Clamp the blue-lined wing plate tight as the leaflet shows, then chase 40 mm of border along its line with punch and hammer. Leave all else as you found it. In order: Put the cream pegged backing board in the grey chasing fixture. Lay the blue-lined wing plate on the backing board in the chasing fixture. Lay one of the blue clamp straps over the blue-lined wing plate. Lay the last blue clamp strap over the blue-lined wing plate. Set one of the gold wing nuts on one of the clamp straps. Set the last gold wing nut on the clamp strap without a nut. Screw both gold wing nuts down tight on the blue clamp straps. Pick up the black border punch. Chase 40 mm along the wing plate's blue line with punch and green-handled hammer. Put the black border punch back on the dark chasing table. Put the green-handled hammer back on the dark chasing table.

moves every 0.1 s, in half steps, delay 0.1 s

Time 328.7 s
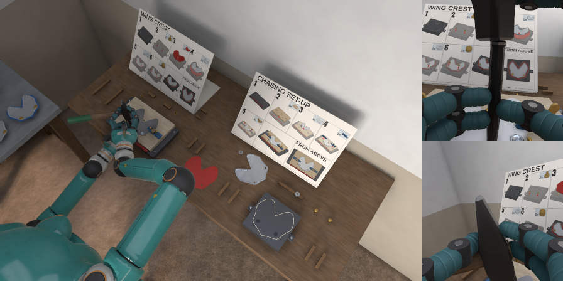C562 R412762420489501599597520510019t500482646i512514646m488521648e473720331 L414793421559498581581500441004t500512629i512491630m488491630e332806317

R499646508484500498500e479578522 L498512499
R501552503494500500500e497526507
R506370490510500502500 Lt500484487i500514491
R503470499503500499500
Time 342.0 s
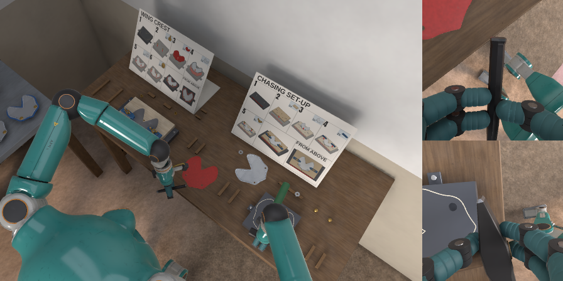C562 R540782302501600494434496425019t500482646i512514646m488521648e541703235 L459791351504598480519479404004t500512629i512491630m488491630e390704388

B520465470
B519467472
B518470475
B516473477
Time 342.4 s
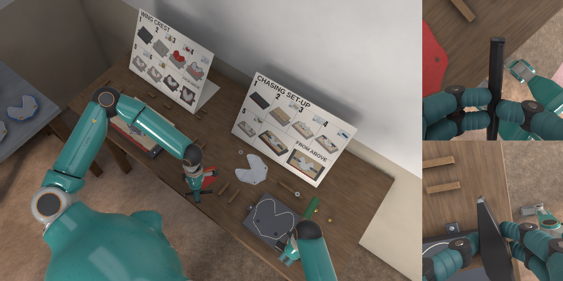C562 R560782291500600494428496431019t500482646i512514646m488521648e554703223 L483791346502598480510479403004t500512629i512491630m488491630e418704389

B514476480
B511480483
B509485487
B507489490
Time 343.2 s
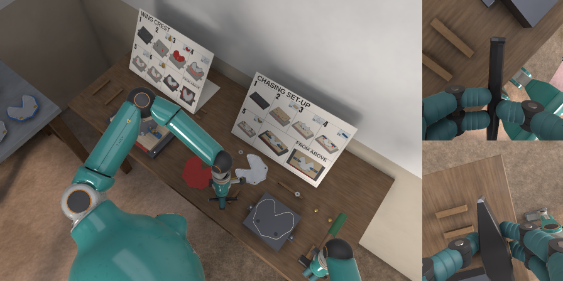C562 R575782280499600494423496437019t500482646i512514646m488521648e566703211 L503791341500598479503479402004t500512629i512491630m488491630e444704388

hold
hold
hold
hold
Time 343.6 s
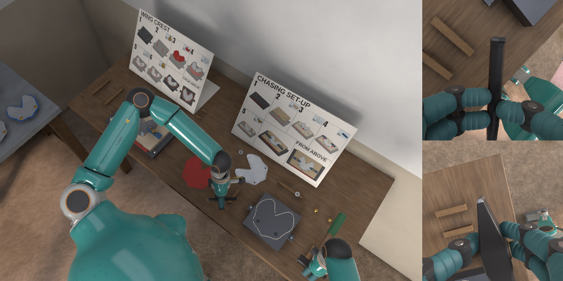C562 R575782280500600494423496437019t500482646i512514646m488521648e566703211 L502791341500598479503479402004t500512629i512491630m488491630e444704388

hold
R530500534 L496550498
R563504567 L494598494
R575508583 L496604494
R575506583500500498500 L498576496500502498500e518542496
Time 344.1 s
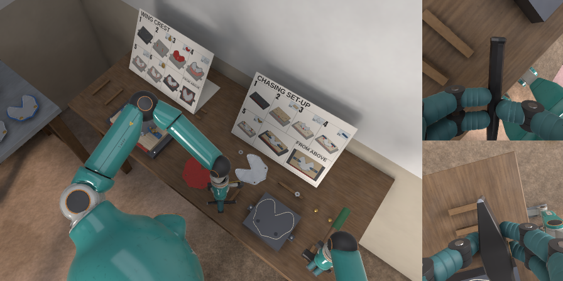C562 R581783287499600494423495437019t500482646i512514646m488521648e569703219 L501802340500598479503479402004t500512629i512491630m488491630e446710388

R573504579 L496542496
R573504577e517512594
R573506579e511514598
R569504575
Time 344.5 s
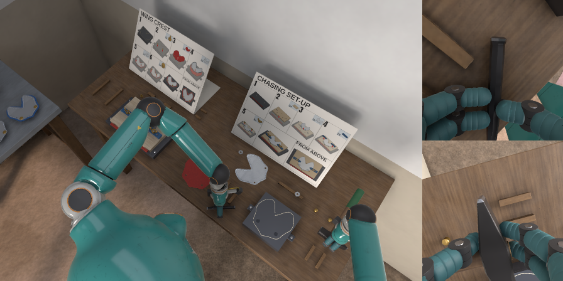C562 R597785305499600493423495437019t500482646i512514646m488521648e575706240 L501813339500598479502479402004t500512629i512491630m488491630e449717388

R543500545
hold
R500496498
hold
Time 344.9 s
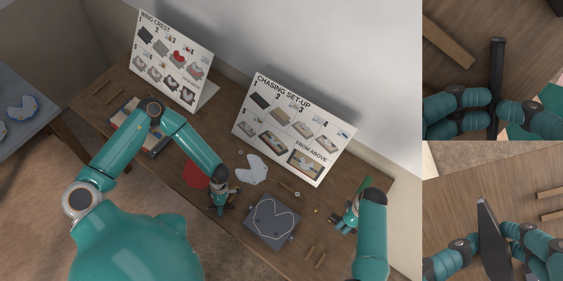C562 R607786316499600493423495437019t500482646i512514646m488521647e575709253 L501813340501598479502479402004t500512629i512491630m488491630e449716388

hold
hold
L500502500
L500506500
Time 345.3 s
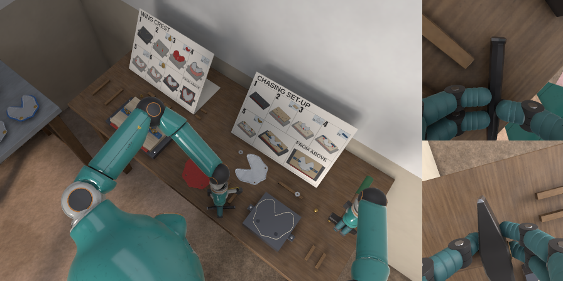C562 R607786315499600494423495437019t500482646i512514646m488521647e575709253 L501813339501598479502479402004t500512629i512491630m488491630e449716388

L500510500
L500510500
L500510500
L498510500
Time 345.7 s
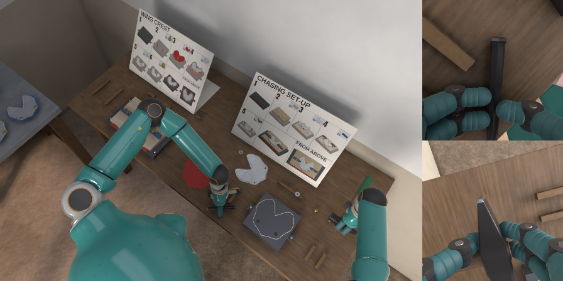C562 R606786315499600494423495437019t500482646i512514646m488521647e575709253 L501815339501598479502479402004t500512629i512491630m488491630e449718388

L498510500
L500510500
L500510500
L500498500
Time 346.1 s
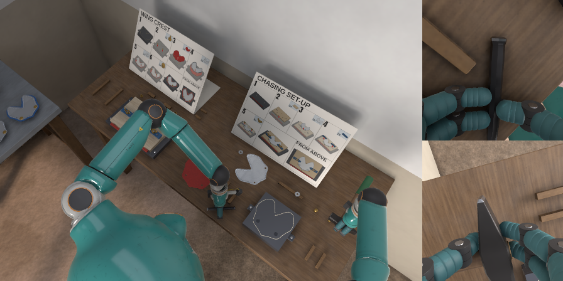C562 R606786315499600494423496437019t500482646i512514646m488521647e575709253 L501816340501598480502480402004t500512629i512491630m488491630e449719388

hold
L500500500
hold
hold
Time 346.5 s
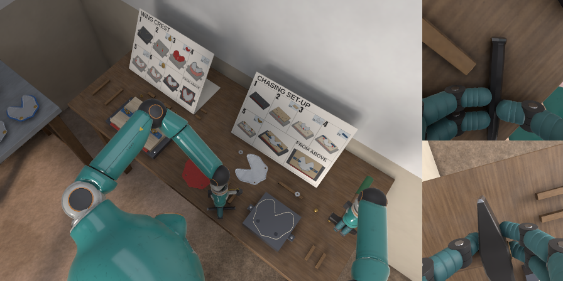C562 R607786315499600494423495437019t500482646i512514646m488521647e576709253 L501816340501598480502480402004t500512629i512491630m488491630e449719388

hold
R500550500 Lt500491494i500508495m500507496
R500598500 L498498500t500499500i500501500m500501500
R500606500 L500490500t500502500i500499500m500499500
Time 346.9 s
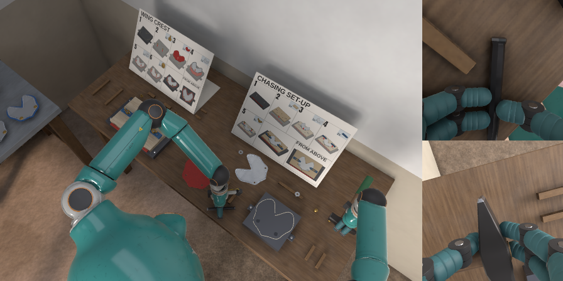C562 R607790315500600494423496437019t500482646i512514646m488521647e576711254 L501816340501598480502479402004t500512629i512491630m488491630e449719388

R502576502e502534518 L500474500t500503500i500497500m500497500
R500540500 L500456500t500504499i500496499m500496499
R498510498 L498442500t500506500i500492500m500493500
L498434500m500494500
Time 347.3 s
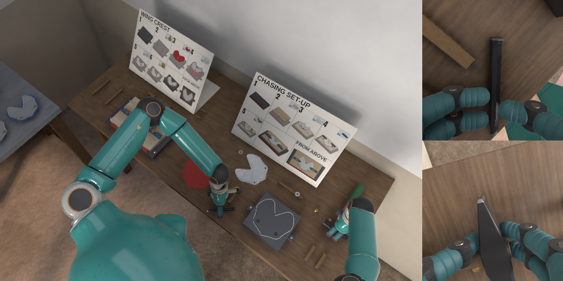C562 R607808316499600494423495437019t500482646i512514646m488521647e577719257 L501811340501598479502479402009t500515629i512489630m488488630e448716388

R500498500 L500430500
L500428500
L500432500e486458498
L498458500e492472496
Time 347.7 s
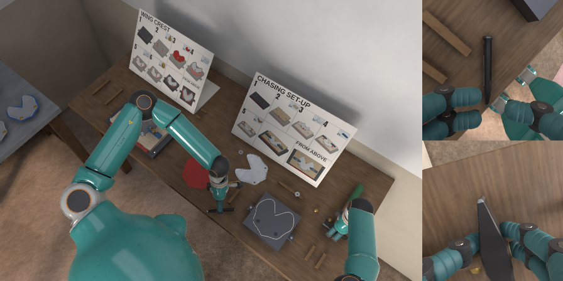C562 R607808316499600494423495437019t500482646i512514646m488521647e577720257 L501796340501598479502479402020t500519629i512482631m488483630e444707389

hold
hold
hold
L500500500
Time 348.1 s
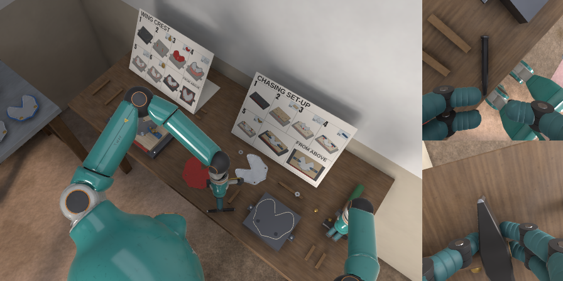C562 R607808316499600494423495437019t500482646i512514646m488521647e577720257 L501790340501598479502479402020t500520629i512482631m488483630e443703388

hold
R500494500
hold
hold
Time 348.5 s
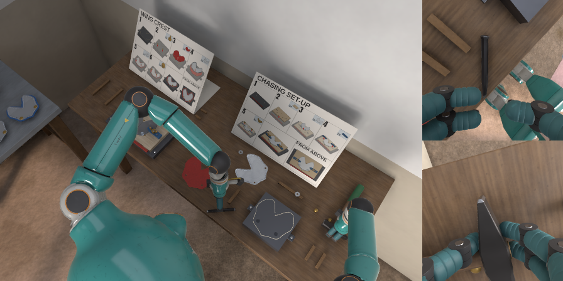C562 R607808316499600494423495437019t500482646i512514646m488521647e577720257 L501790340501598479502479402020t500520629i512482631m488483630e443703388

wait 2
R498502500
R498508500
R500508500
R502506500
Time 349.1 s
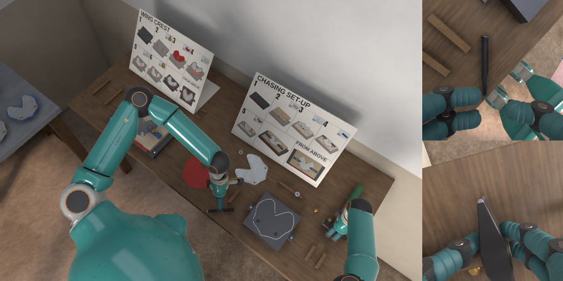C562 R606809315499600494423495437019t500482646i512514646m488521647e577720257 L501790340501598479502479402020t500520629i512482631m488483630e443703388

R500506500
R498508500i500476488m500471487
R500508500
R500508500
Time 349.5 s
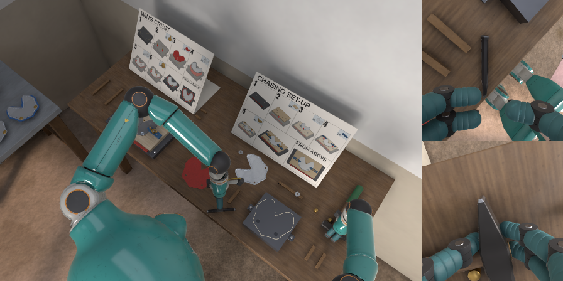C562 R606811316499600494423496437019t500482646i512514646m488521647e577721258 L501790340501598479502479402020t500520629i512482631m488483630e443703388

R500508500
R500498500
hold
hold
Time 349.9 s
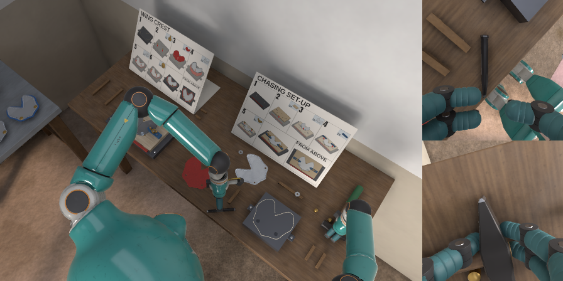C562 R607812316499600494423496437019t500482646i512515646m488521647e577722258 L501791340501598479502479402020t500520629i512482631m488483630e443703388

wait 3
R500500500t500517493i500487495m500484495
Rt500499500i500499500m500499500
Rt500498500i500501500m500501500
Rt500498500i500503500m500503500
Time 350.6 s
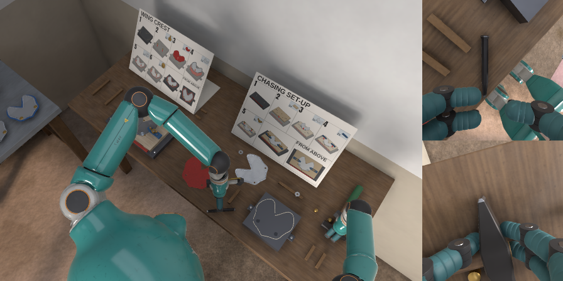C562 R607812316499600494423496437020t500481646i512515646m488522648e577722258 L501790340501598479502479402020t500520629i512482631m488483630e443703388

Rt500497500i500504500m500504500
Rt500493500i500510500m500507499
R498500500t500491500m500505499
Rt500490500m500502499
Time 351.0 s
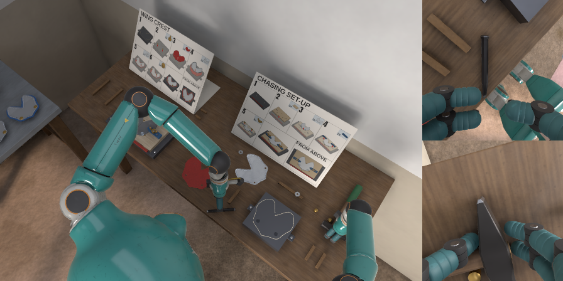C562 R607812315499600494423496437031t500477646i512522647m488527648e577722258 L501790340501598479502479402020t500520629i512482631m488483630e443703388

R500500500t500493499i500504500m500499499
Rt500495499
R500494500t500498500i500501500m500499500
R500482500t500502500
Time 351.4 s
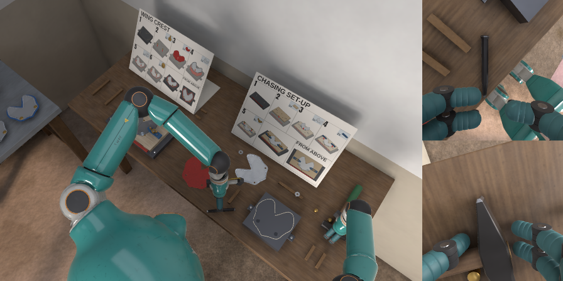C562 R606812316499600494423496437042t500468645i512527647m488528646e577722258 L501790340501598479502479402020t500520629i512482631m488483630e443703388

R500466500t500504500
R500450500t500504500
R500430500
R500412502e496456486
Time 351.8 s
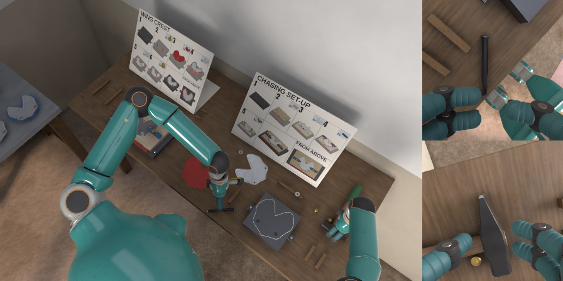C562 R607803315499600494423496437039t500471645i512527647m488527647e577718256 L501790340501598479502479402020t500520629i512482631m488483630e443703388

R500402502e494452488
R500400500e492456490
R500422500
R500464500
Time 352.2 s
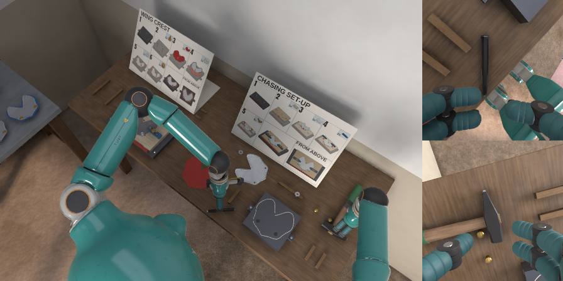C562 R607781316500600495423496437038t500472645i512527647m488527647e575709252 L501790340501598479502479402020t500520629i512482631m488483630e443703388

R500496500
hold
hold
hold
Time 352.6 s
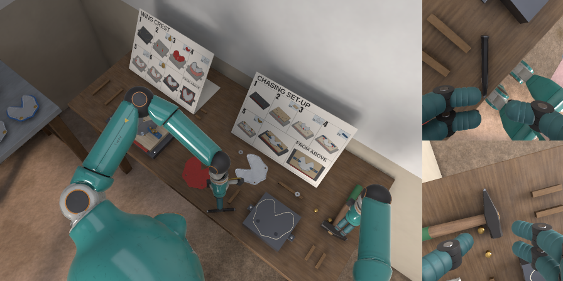C562 R606779316499600494423496437038t500472645i512527647m488527647e575707252 L501790340501598479502479402020t500520629i512482631m488483630e443703388

hold
hold
hold
hold
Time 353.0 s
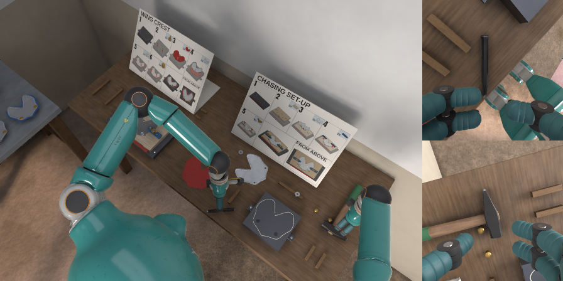C562 R606779316499600494423496437038t500472645i512527647m488527647e575707252 L501790340501598479502479402020t500520629i512482631m488483630e443703388

hold
hold
hold
hold
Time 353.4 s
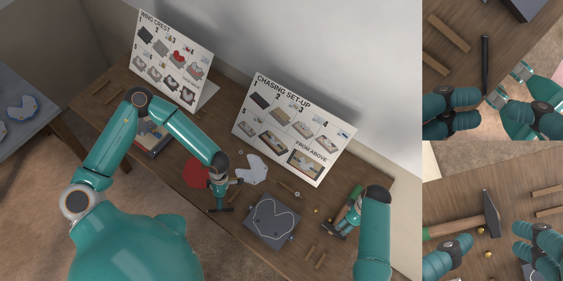C562 R606779316499600494423496437038t500472645i512527647m488527647e575707252 L501790340501598479502479402020t500520629i512482631m488483630e443703388

done
